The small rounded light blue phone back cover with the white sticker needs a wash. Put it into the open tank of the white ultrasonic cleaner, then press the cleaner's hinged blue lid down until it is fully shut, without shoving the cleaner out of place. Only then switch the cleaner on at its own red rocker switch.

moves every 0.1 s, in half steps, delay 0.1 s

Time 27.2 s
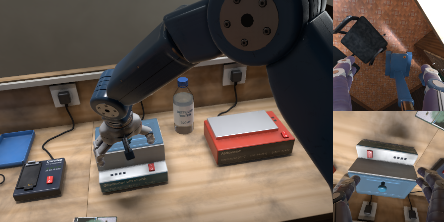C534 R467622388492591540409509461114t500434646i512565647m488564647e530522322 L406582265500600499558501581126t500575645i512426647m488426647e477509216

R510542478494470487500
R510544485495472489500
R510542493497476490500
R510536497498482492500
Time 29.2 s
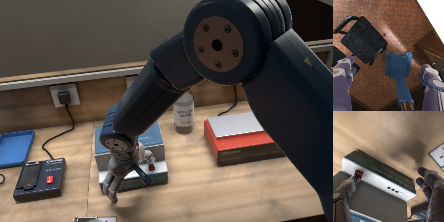C534 R469641382493594533428518433115t500433645i512565647m488564647e524528326 L406582265500600499558501581126t500575645i512426647m488426647e477509216

hold
R506498498
R506492498
R506482498
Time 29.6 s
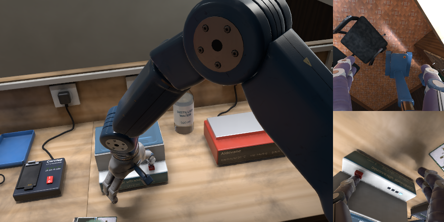C534 R469642382493594533428518433114t500433645i512565647m488564647e524528326 L406582265500600499558501581126t500575645i512426647m488426647e477509216

R505470496
R505460494t500498500i500502500m500502499
R506450486
R508442479t500496500i500503500m500504500
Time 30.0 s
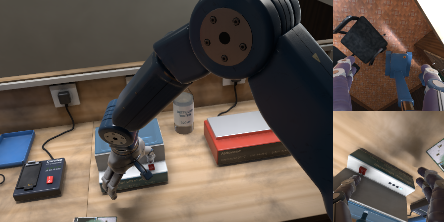C534 R469637382493594533428518434114t500434645i512566647m488565647e526526324 L406582265500600499558501581126t500575645i512426647m488426647e477509216

R508432471
R511430466t500496500i500503500m500504500
R510426462
R511428461t500497500i500504500m500503500
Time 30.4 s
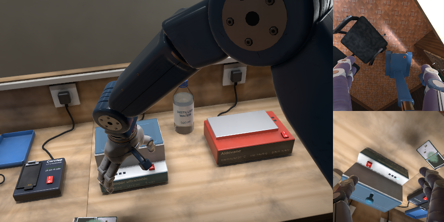C534 R470624377493594534427518434122t500429645i512569646m488569647e530518316 L406582266500600499558501581126t500575645i512426647m488426647e477509216

R510430462
R508434462t500497500i500503500m500503500
R507444469
R507452473
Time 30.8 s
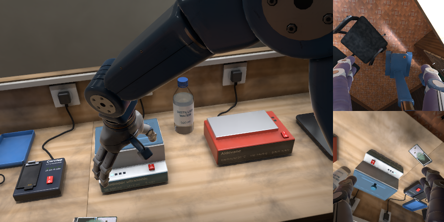C534 R472610369493594534427518434126t500426645i512574646m488573646e535512305 L406582265500600499558501581126t500575645i512426647m488426647e477509216

R504464480
R502476487
R502486493
hold
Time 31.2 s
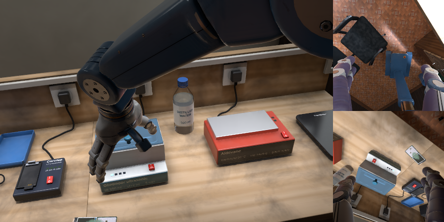C534 R472602365493594534427518434126t500424645i512574646m488574646e538509299 L406582265500600499558501581126t500575645i512426647m488426647e477509216

hold
hold
hold
hold
